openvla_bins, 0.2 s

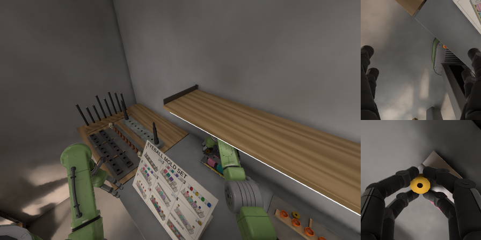R 178 202 818, -14 67 73, 99 12 9, 4, tips 19 -10 146, 18 11 147, -18 10 146, -18 -11 147. L -353 324 582, 0 80 59, 100 4 -6, 126, tips 18 74 147, 18 -74 147, -18 -74 147, -18 74 147. Base. Camera 743, 0 -80 -59

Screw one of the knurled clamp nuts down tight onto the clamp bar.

128 129 129 122 131 123 6 128 128 128 128 128 128 128 128 128 128 128 128 128 128 128 128 128 128 255 128 128 128 128 128 128 128 128 128 128 128 128 128 128 128
